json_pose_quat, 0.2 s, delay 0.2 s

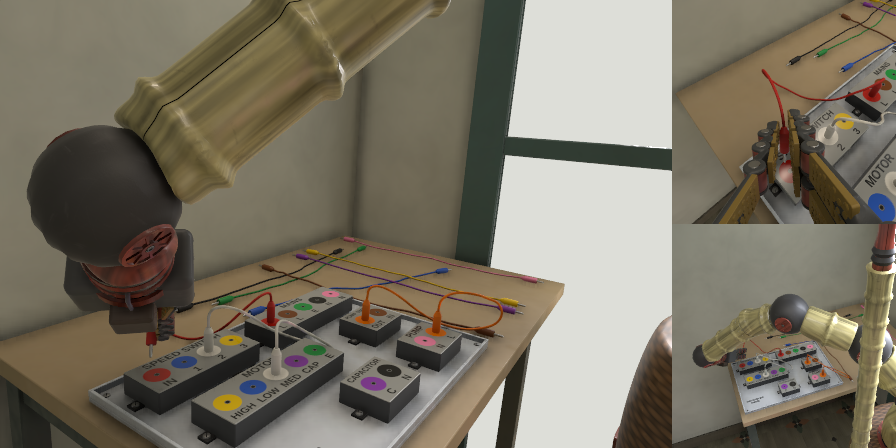R 579 497 89, 66 -42 -62, -53 -85 1, 9. Camera 107 736 316, 65 -73 -22, -74 -67 6
{"arm": {"position": [0.579, 0.497, 0.089], "rotation": [0.125, 0.866, -0.245, 0.418], "gripper": 0.009}}

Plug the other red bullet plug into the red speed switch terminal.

{"arm": {"position": [0.577, 0.496, 0.088], "gripper": 0.006}}
